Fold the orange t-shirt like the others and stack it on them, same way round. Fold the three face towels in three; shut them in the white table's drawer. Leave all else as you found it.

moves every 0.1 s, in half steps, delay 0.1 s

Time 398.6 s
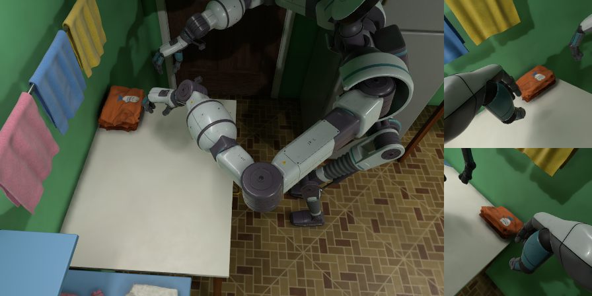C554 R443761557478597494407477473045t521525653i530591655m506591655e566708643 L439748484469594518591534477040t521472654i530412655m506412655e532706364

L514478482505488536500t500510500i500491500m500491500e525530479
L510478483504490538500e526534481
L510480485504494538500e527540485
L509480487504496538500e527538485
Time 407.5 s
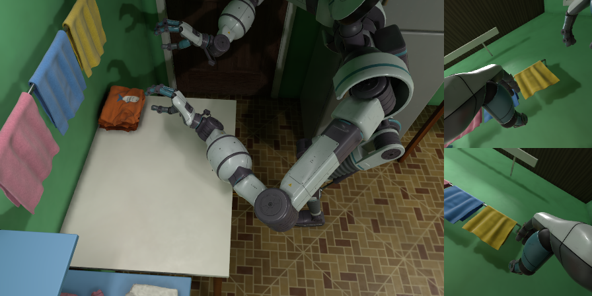C554 R440714545402517494484402492060t521518653i530598655m505599655e562698641 L435727479403504522503600491062t521483654i530401655m506401655e543734365

R447524458505498534500e432544438 L451486519500502525500
R448520462505498534500e435540437 L451488517501502527500
R448514466505498534500e439538434 L449486518501502527500
R447510471503500534500e440536429 L449484518501500527500
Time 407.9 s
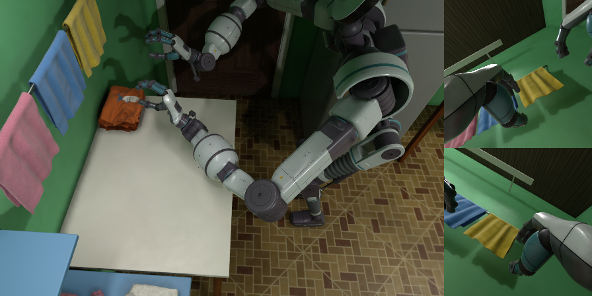C554 R430717537401493492508401489062t521517653i530599655m505599655e548706628 L425723483404486524483598491062t521483654i530401655m506401655e536736375

R447504473503500534500 L449480518501500527500
R448504475503500534500 L448482516503500526500
R449502478502500532500 L447478512503500526500
R454500483501502529500 L451478511502500524500
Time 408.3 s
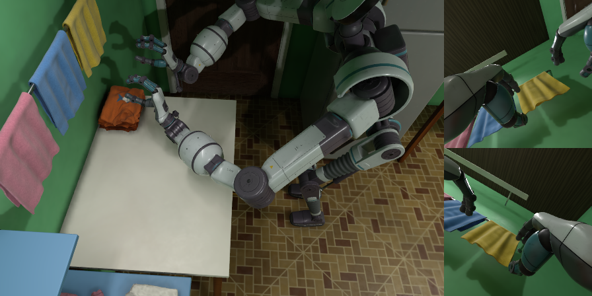C554 R419717532406468491533406487062t521517653i530599655m505599655e537713612 L414718487409467523464593493062t521483654i530401655m506401655e527736388

R464502489502502522500 L461482508503500518500
R473500493500500516500 L473486507502498514500
R486496495500500508500 L486492504
R496498499
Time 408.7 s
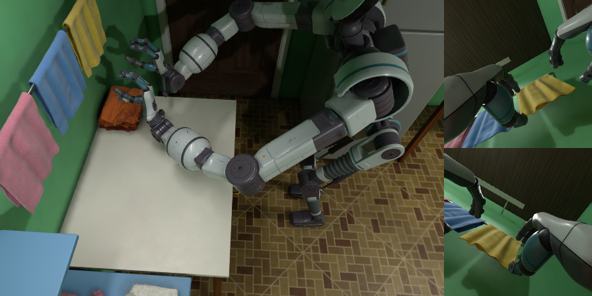C554 R413717530411456491545411487062t521517653i530599655m505599655e531717602 L408715488413457523454589493062t521483654i530401655m506401655e523735397

R500498500500502500500 L500498500
hold
L498500501
R492500502500500500500e495494495 L494498500
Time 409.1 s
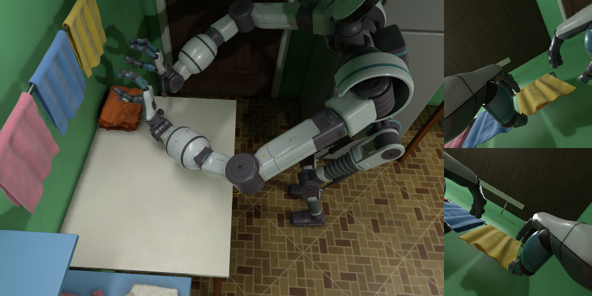C554 R413716530411456491545412486062t521517653i530599655m505599655e531717602 L408715488413457523455589493062t521483654i530401655m506401655e523735397

R486498504e491494488 L488494501501500502500e490490511
R478492504501500502500 L480488503501500504500
R472492503501500504500 L472484505501500504500
R466492503 L468486504501500502500
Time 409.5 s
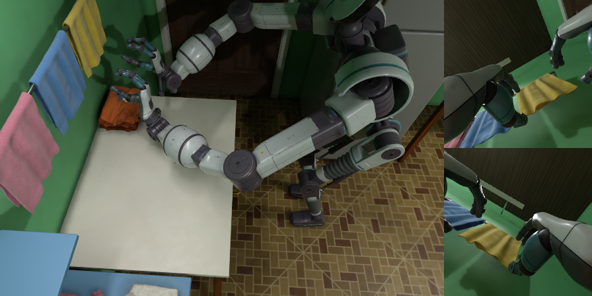C554 R409716531411455491546412486062t521517653i530599655m505599655e530716600 L405713488413455522453588494062t521483654i530401655m506401655e521734400

R464490503499502502500 L466484505501500504500
R464486503499502502500 L466482503
R464488503 L466482505501500502500
R464488503501500502500 L466484503501500502500
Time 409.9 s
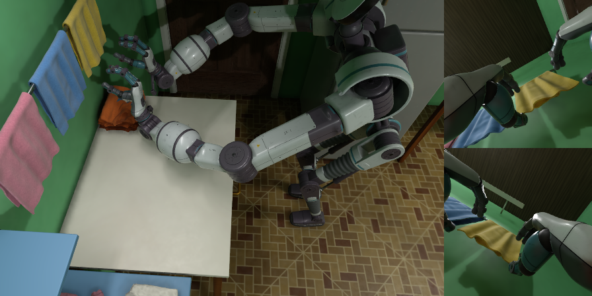C554 R401713531412453492548413486062t521517653i530599655m505599655e526717591 L397709489415453523451587494062t521483654i530401655m506401655e517731408

R464488503 L466484503501500502500
R464488503501502502500 L463484502501500502500
R464488503501502502500 L464486503
R465488501 L464488503501498502500
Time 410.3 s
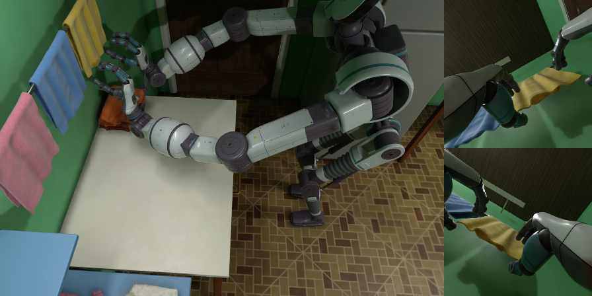C554 R394711532413452491549414485062t521517653i530599655m505599655e523718584 L390706490416451523449586494062t521483654i530401655m506401655e514729415

R466488503499500502500 L466486503
R472482503 L472480503500500500500
R480478501 L480478501
R488476501 L489480499
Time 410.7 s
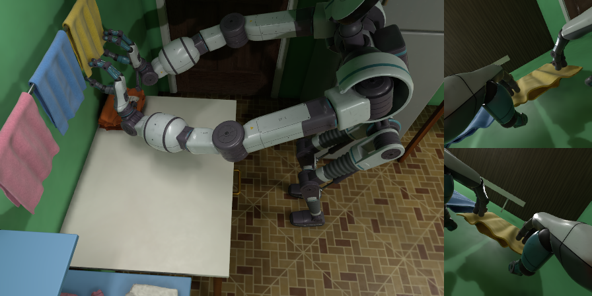C554 R387708532414450491551415486062t521517653i530599655m505599655e520718574 L384703491416451523448585494062t521483654i530401655m506401655e512726425

R496482501 L496482501
R500490500 L498488501
hold
hold
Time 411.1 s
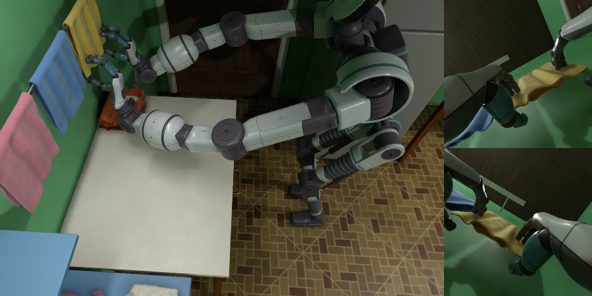C554 R386705533414450492550415486062t521517653i530599655m505599655e520716574 L383699491416451523448585494062t521483654i530401655m506401655e511724425

hold
hold
hold
hold
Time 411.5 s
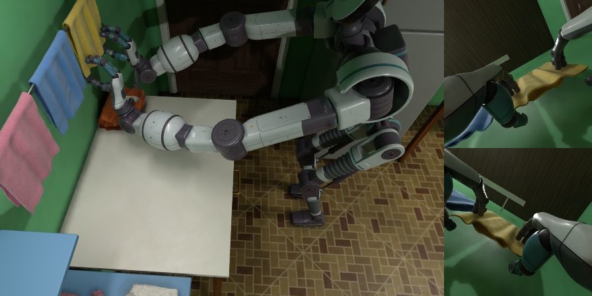C554 R386705533414450492550415486062t521517653i530599655m505599655e520716574 L383699491416451523448585494062t521483654i530401655m506401655e511724425

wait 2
Rt500505500i500497500m500496500 Lt500495500i500503500m500504500
Rt500507500i500495500m500494500 Lt500493500i500505500m500505500
Ri500495500 Li500505500m500506500
Rt500505500i500495500m500494500 Lt500495500i500506500m500506500
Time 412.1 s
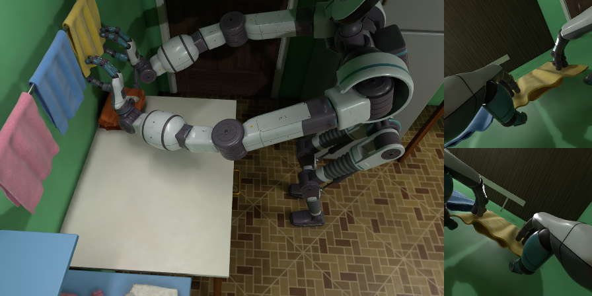C554 R386705533414450492550415486051t521523653i530595655m505594655e520716574 L383699491416451523448586494052t521478654i530405655m506406655e511724425

Rt500504500i500495500m500494500 Lt500496500i500506500m500506500
Rt500504500i500495500m500494500 Lt500496500i500506500m500506500
Rt500504500i500495500m500494500 Lt500496500i500506500m500506500
Rt500504500i500495500m500494500 Lt500495500i500506500m500506500
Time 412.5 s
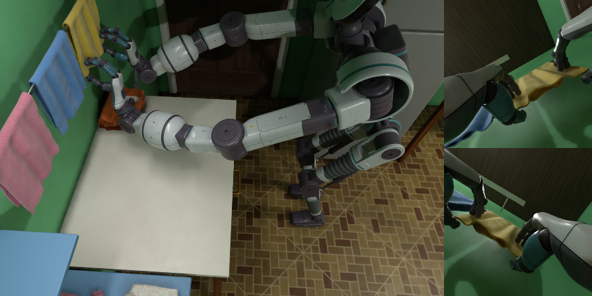C554 R386705533414450492550415486040t521527653i530589655m506587655e520716574 L383700491416451523448586494040t521473654i530413655m506413655e511724425

Rt500504500i500495500m500494500 Lt500495500i500506500m500506500
Rt500505500i500495500m500494500 Lt500495500i500506500m500506500
Rt500505500i500495500m500494500 Lt500495500i500506500m500506500
Rt500505500i500495500m500494500 Lt500495500i500506500m500506500
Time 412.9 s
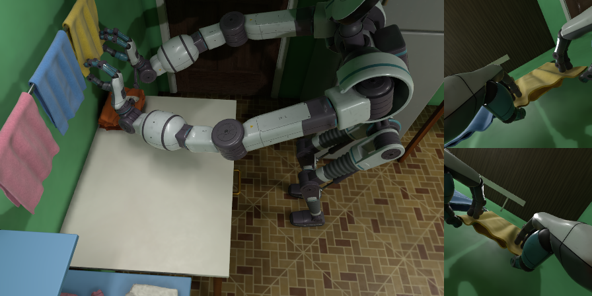C554 R386705533414450492550415486030t522532654i530583655m506580655e520716574 L383700491416451523448586494028t522468654i530419655m506420655e511724425

Rt500505500i500495500m500494500 Lt500495500i500506500m500506500
Rt500505500i500495500m500494500 Lt500494500i500507500m500506500
Rt500506500i500495500m500494500 Lt500494500i500507500m500506500
Rt500506500i500494500m500494500 Lt500494500i500507500m500506500
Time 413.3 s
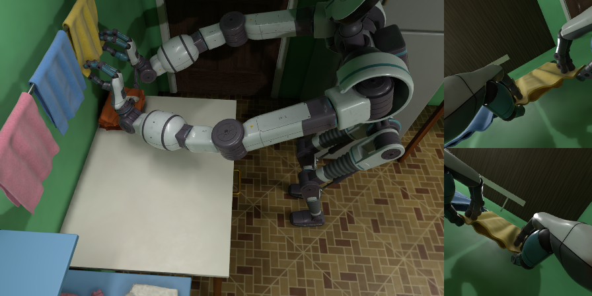C554 R386705533414450492550415486015t522539654i530576655m506572655e520716574 L383699491416451523448586494012t522461654i530428655m506428655e511724425

Rt500506500i500494500m500494500 Lt500494499i500507499m500506499
Rt500506500i500494500m500494500 Lt500494499i500507499m500506499
Rt499506500i500494500m500493500 Lt499494500i500507500m500506500
Rt499506500i500494500m500494499 Lm500505500
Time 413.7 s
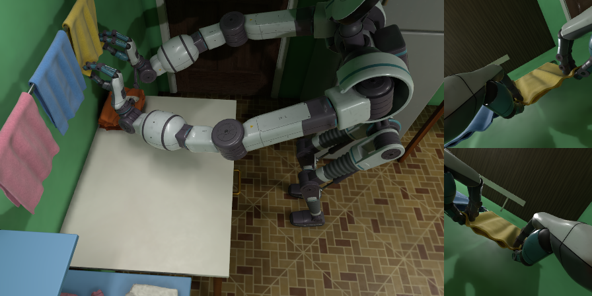C554 R386705533414450492550415486003t522545654i530570655m506565655e520716574 L383699491416451523448585494001t522456653i530434655m506435654e511724425

Rt500507500i500493500 Lt500494500m500504500
Rt500503499i500492499 Lt500493498i500507498m500502499
Rt501515495i500489496m501494497 Lt502481494i499513495m500506497
Rt502526491i499483493m501490495 Lt503472489i498519492m501509495
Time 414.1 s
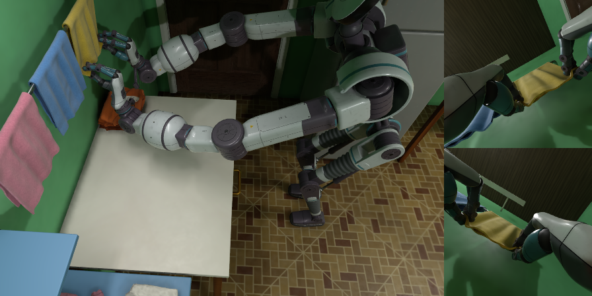C554 R386705533414450492550415486001t521543655i530564655m505563656e520716574 L383699491416451523448586494000t521455654i530436655m506438655e511724425

Rt503536486i499480491m501488494 Lt503468487i498522490m501510495
hold
Li502522491
hold
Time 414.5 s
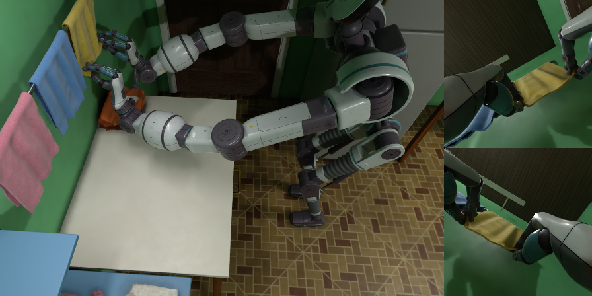C554 R386705533414450492550415486000t519544655i525563655m504562655e520716574 L383699491416451523448585494000t521454654i530436655m505440654e511724425

hold
hold
hold
hold
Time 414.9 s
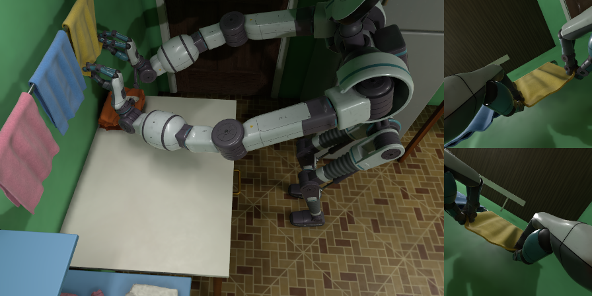C554 R386705533414451492550415486000t519544655i525563655m504562655e520716574 L383699491416451523448585494000t522454654i532438655m505440654e511724425

hold
hold
hold
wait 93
R510502499 L512502499
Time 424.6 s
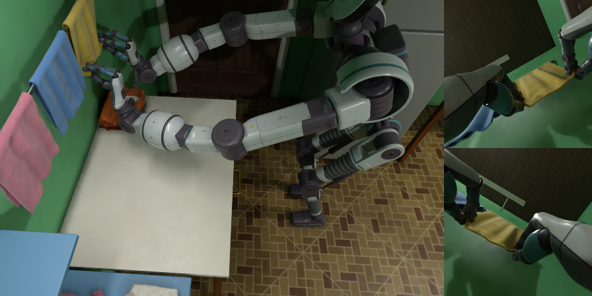C554 R386705533414450492550415486000t520543655i525563655m504561655e520716574 L383699491416451523448585494000t522454654i532438655m505440654e511724425

R525502500e511486543 L526502495
R540500502501500498500 L539504492
R552496501501500496500 L550500493499500498500
R560496499501498496500 L558500493499500496500
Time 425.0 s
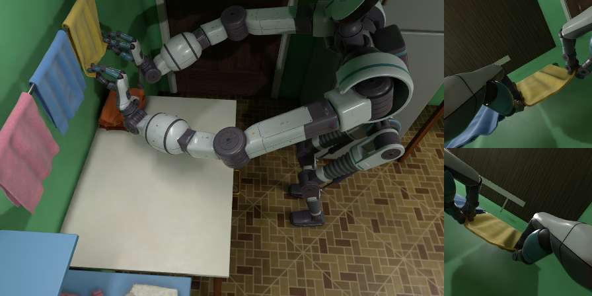C554 R394705533412452492548414485000t520543655i525563655m504561655e523713586 L390700489415452522449586494000t522455654i532438655m505440654e514727414

R565494497501498496500 L564498491499500496500
R565492495500498494500 L564496493498500494500e525500423
R565490495500498492500 L564494493498502494500
R564484493500498492500e532476564 L563486496498502492500
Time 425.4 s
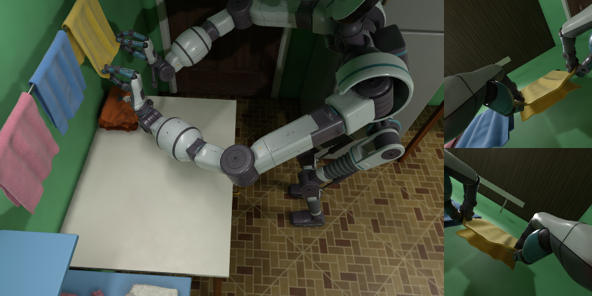C554 R407703532410457492544411486000t520543655i525563655m504561655e530710603 L403699488413456522454588493000t522455654i532438655m505440654e519728397

R563482496499500490500e531474560 L563482496497502490500
R562476494499500488500e532476558 L563474496499500488500
R561476494501498487500e536478559 L562476494498500486500
R561474494501498487500e535478553 L563474496498502486500
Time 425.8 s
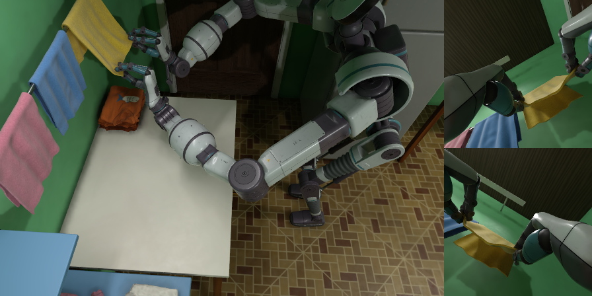C554 R419700531407464493537408487000t520543655i525563655m504561655e535706613 L415696487410463522461592493000t522455654i532438655m505441654e524727386

R561476496498498486500e536478550 L561474494499502488500
R562474494498498486500e535478546 L561472494499500488500
R561474494499500488500e534478543 L561472494499500488500
R561472494499500488500e534480541 L561470496498502486500
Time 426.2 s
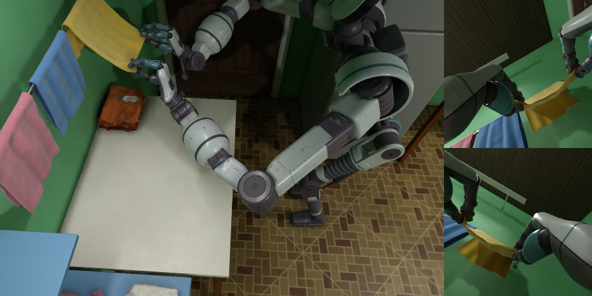C554 R432695530404474492527405487000t520543655i525563655m504561655e543702623 L428691486406473523470595492000t522455654i532438655m505441654e531726375

R559470495498498486500i503482492e533478537 L559470497498502486500
R559470497500498484500i503482492e538478540 L559468495498500486500
R559468497500500484500e534480532 L559466495498500486500
R561470494498500484500i493487493e531478531 L559470497500500484500
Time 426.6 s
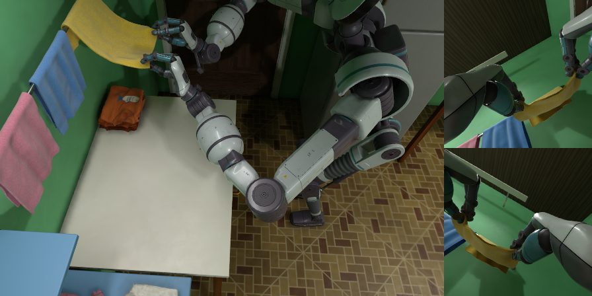C554 R446688529401486492515402488000t521544655i537558654m505558653e552696634 L442684485404485523482598491000t522455654i532438655m505441654e537722364

R560470492498500484500i492488494e531474531 L561470496500500484500
R561472494500500484500e530476525 L561470494499500482500
R561472494499500482500i495483492e532478529 L561468494497500482500
R561474494499500480500i497482492e530476525 L561472496497500480500
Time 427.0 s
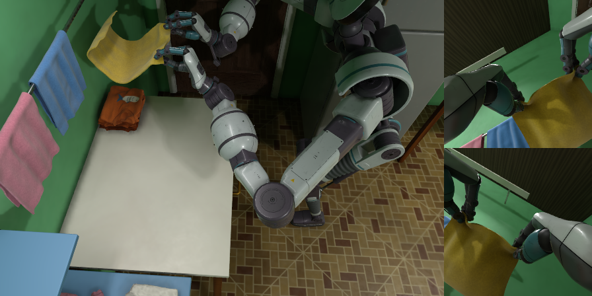C554 R458683528400499493502401489000t519548654i532563655m504559654e558691639 L454678484403498523495599490000t522455654i532438655m505441654e541717358

R559472497497500480500e526474520 L559472497499500480500
R557472495497500482500e524472519 L557474495499500482500
R551476497499500482500e523474517 L550476495499500482500
R542482495500500485500e518480514 L541480497498500484500
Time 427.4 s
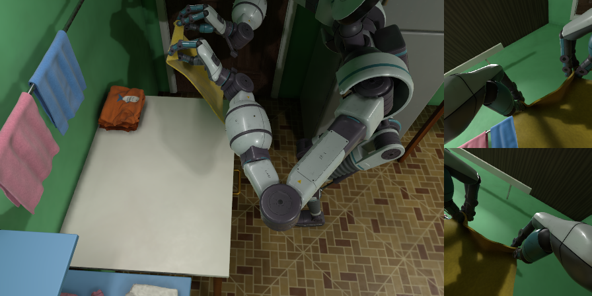C554 R470677527401512492489401490000t521548654i535563655m504559654e563686643 L466674483403511524509599489000t521455654i532438655m505441654e543711354

R530488496499500490500e510484508 L531486498499500488500
R516492498498500494500 L516492500
hold
hold
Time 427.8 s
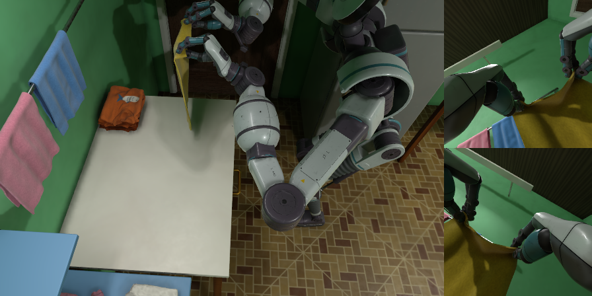C554 R475676526402517492483402491000t521548654i535563655m504559654e565684644 L471672482404517524514598489000t521455654i532438655m505441654e543708353

hold
hold
hold
hold
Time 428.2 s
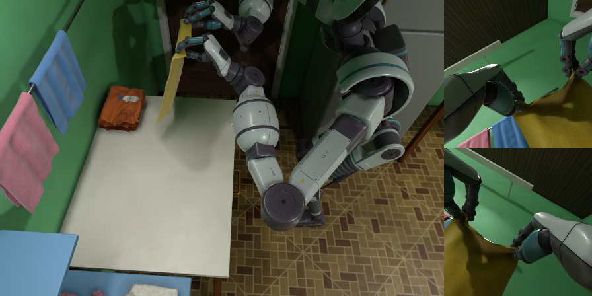C554 R474676526402517492483402491000t521548654i535563655m504559654e565684644 L471672483404516523514598489000t521455654i532438655m505441654e543708353

hold
hold
hold
hold
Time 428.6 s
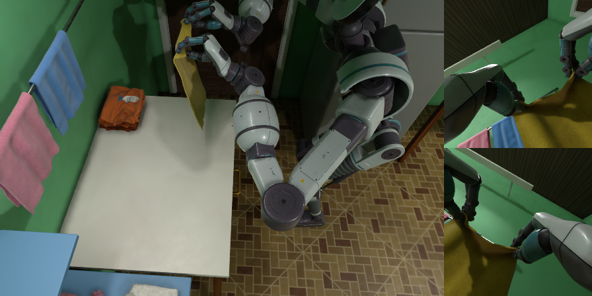C554 R474676526402517492483402491000t521548654i535563655m504559654e565684644 L471672483404516523514598489000t521455654i532438655m505441654e543708353

hold
hold
hold
hold
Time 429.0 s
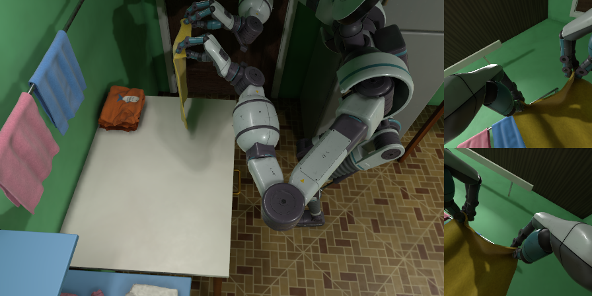C554 R474676526402517492483402491000t521548654i535563655m504559654e565684644 L471672483404516523514598489000t521455654i532438655m505441654e543708353

hold
hold
hold
hold
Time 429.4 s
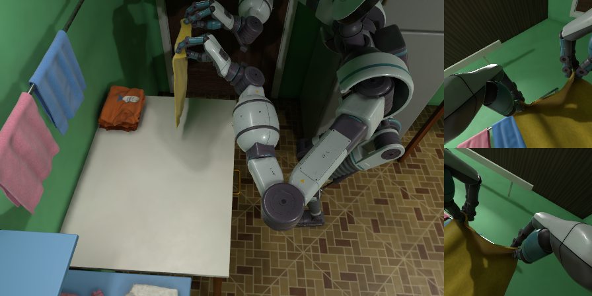C554 R474676526402517492484402491000t521548654i535563655m504559654e565684644 L471672483404516523514598489000t521455654i532438655m505441654e543708353

hold
hold
hold
hold
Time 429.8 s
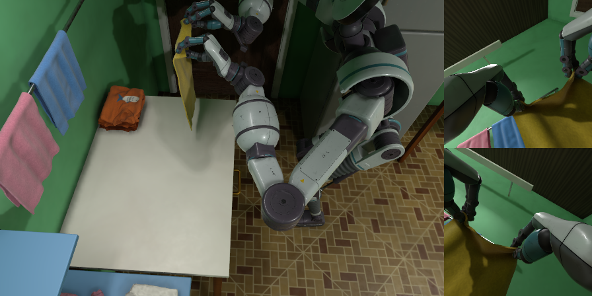C554 R474676526402517492484402491000t521548654i535563655m504559654e565684644 L471672483404516523514598489000t521455654i532438655m505441654e543708353

hold
hold
hold
hold
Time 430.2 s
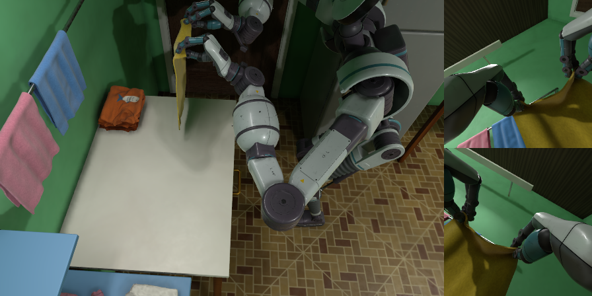C554 R474676526402517492484402491000t521548654i535563655m504559654e565684644 L471672483404516523514598489000t521455654i532438655m505441654e543708353

hold
hold
hold
hold
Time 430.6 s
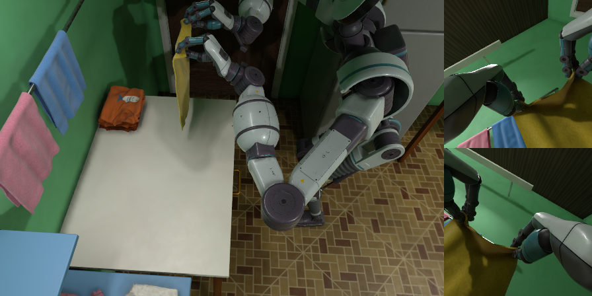C554 R474676526402517492484402491000t521548654i535563655m504559654e565684644 L471672483404516523514598489000t521455654i532438655m505441654e543708353

hold
hold
hold
hold
